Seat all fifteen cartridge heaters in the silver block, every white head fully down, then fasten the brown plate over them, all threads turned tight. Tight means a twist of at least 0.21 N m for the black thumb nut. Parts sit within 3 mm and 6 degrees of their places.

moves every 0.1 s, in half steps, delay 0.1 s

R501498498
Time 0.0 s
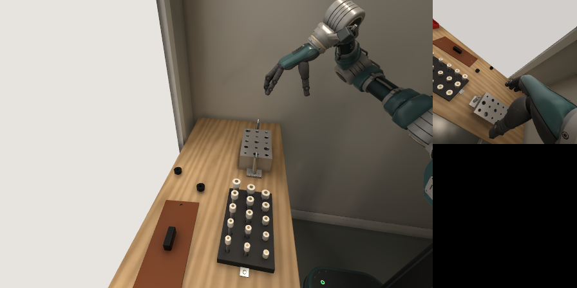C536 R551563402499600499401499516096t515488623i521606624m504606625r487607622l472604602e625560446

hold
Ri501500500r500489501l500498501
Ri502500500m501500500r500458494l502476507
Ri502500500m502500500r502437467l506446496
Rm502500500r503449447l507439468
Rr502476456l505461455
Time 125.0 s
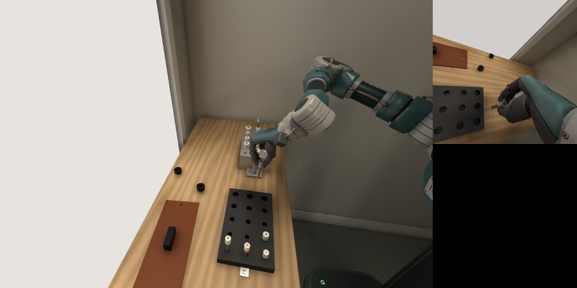C536 R530607372500600500428500570008t515533624i524554625m505558625r490543556l478542551e590558426

R533490597502508499500
R533490597500508500500
R532490599500510500500
R532490599502510499500
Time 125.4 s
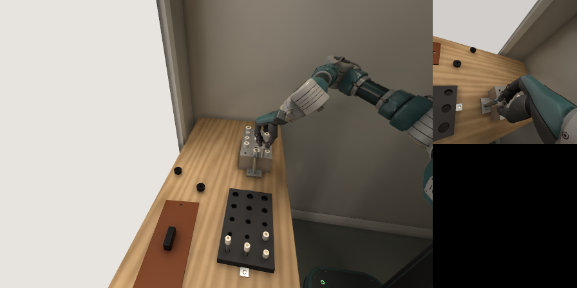C536 R537605394500600499433500574007t515533624i524554625m505558625r490543556l478542551e606561439

R531488597502508499500
R531488597500508500500
R532490599500508500500
R534492599502508499500
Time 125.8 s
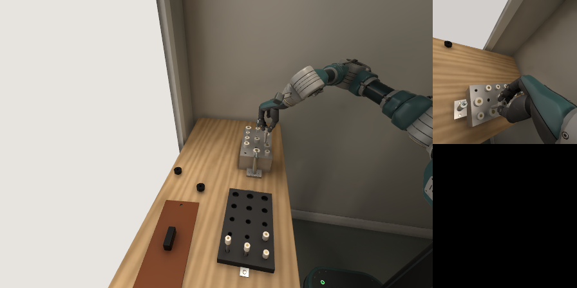C536 R544603419500600499439501579007t515533624i524554625m505558625r490543556l478542551e628567448

R533494597502506499500
R530502591500506500500
R528512584500506500500
R520530557502506501500
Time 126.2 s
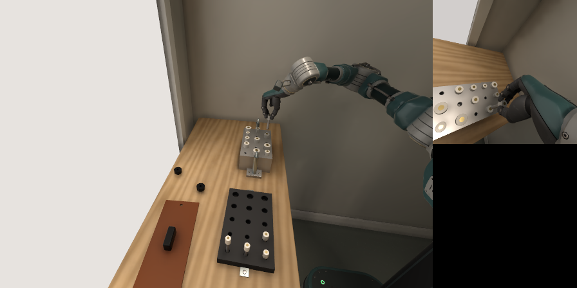C536 R550602438500600499442501582007t515533624i524554625m505558625r490543556l478542551e639571450

R512540528
R504536507502502499500
R502524499
R501512498
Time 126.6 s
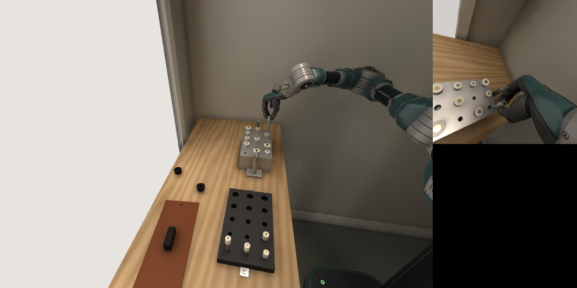C536 R553610447500600500445500583007t515533624i524554625m505558625r490543556l478542551e645574451

hold
hold
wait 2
R501500498
R500504500
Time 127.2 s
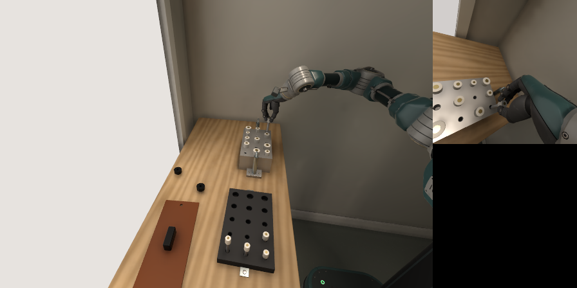C536 R553611447500600500445500584007t515533624i524554625m505558625r490543556l478542551e645574451

R498508501
R500508500
R501508498
R501510498
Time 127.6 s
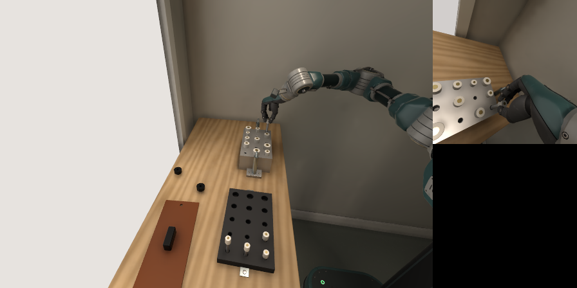C536 R552613447500600500445500584007t515533624i524554625m505558625r490543556l478542551e645575451

R501510498
R501508498
R501508498
R501508498
